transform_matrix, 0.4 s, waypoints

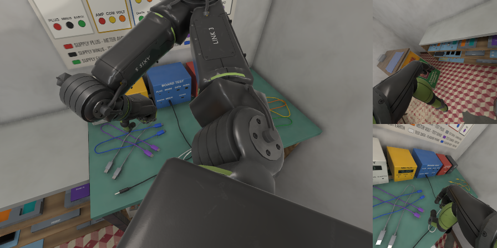R 312 -320 189, 11 -1 -99, -14 -99 0, 9, tips 18 30 108, 17 65 110, 6 43 74, -10 40 66, -21 39 60. L 332 327 258, 0 0 -100, -100 0 0, 96, tips 15 12 123, 21 -106 124, 4 -106 125, -13 -107 122, -28 -104 102. Base. Head -67 50. Camera 52 -71 575, 26 -60 -76, -92 -39 0
right matrix: 0.985 -0.136 0.111 0.312 -0.135 -0.991 -0.013 -0.320 0.112 -0.002 -0.994 0.189; gripper: 0.009; thumb: 0.018 0.030 0.108; index: 0.017 0.065 0.110; middle: 0.006 0.043 0.074; ring: -0.010 0.040 0.066; little: -0.021 0.039 0.060
left matrix: -0.001 -1.000 -0.003 0.332 -1.000 0.001 -0.004 0.327 0.004 0.003 -1.000 0.258; gripper: 0.096; thumb: 0.015 0.012 0.123; index: 0.021 -0.106 0.124; middle: 0.004 -0.106 0.125; ring: -0.013 -0.107 0.122; little: -0.028 -0.104 0.102
base: 0.000 0.000 0.000
head: -1.166 0.864

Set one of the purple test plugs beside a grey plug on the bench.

right matrix: 0.984 -0.136 0.111 0.312 -0.135 -0.991 -0.013 -0.320 0.112 -0.002 -0.994 0.189; gripper: 0.068; thumb: 0.017 -0.011 0.124; index: 0.014 0.103 0.124
left matrix: -0.001 -1.000 -0.002 0.332 -1.000 0.001 -0.003 0.327 0.003 0.002 -1.000 0.258
